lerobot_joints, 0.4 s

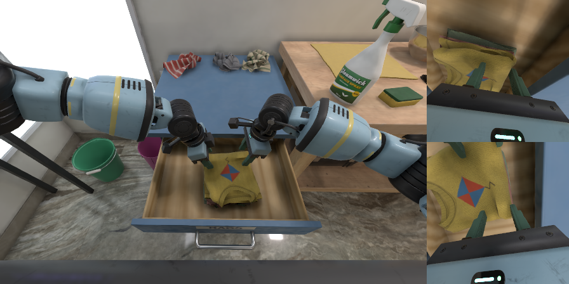R joints 96 33 -76 97 -106 80 -33, 525 -107 91, 4 23 -97, 100 7 5, 52. L joints 128 18 -121 95 97 -43 -14, 513 15 91, 6 -31 -95, 100 7 4, 52. Torso joints 355. Base. Head 0 52. Camera 207 0 569, 62 0 -79, 0 -100 0
{"right_j1.pos": 96.0, "right_j2.pos": 33.1, "right_j3.pos": -75.8, "right_j4.pos": 97.1, "right_j5.pos": -105.7, "right_j6.pos": 80.0, "right_j7.pos": -33.4, "right_grip.pos": 48, "left_j1.pos": 128.2, "left_j2.pos": 18.2, "left_j3.pos": -120.6, "left_j4.pos": 95.4, "left_j5.pos": 97.4, "left_j6.pos": -43.1, "left_j7.pos": -13.6, "left_grip.pos": 48, "t1.pos": 354.6, "forward.pos": 0.0, "left.pos": 0.0, "turn_left.pos": 0.0, "pan.pos": 0.0, "tilt.pos": 51.9}

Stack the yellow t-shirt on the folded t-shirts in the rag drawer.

{"right_j1.pos": 96.1, "right_j2.pos": 34.1, "right_j3.pos": -75.7, "right_j4.pos": 99.5, "right_j5.pos": -105.5, "right_j6.pos": 80.5, "right_j7.pos": -32.8, "right_grip.pos": 48, "left_j1.pos": 129.4, "left_j2.pos": 18.6, "left_j3.pos": -121.0, "left_j4.pos": 98.1, "left_j5.pos": 95.8, "left_j6.pos": -42.8, "left_j7.pos": -10.0, "left_grip.pos": 48, "t1.pos": 354.7, "forward.pos": 0.0, "left.pos": 0.0, "turn_left.pos": 0.0, "pan.pos": 0.0, "tilt.pos": 51.9}
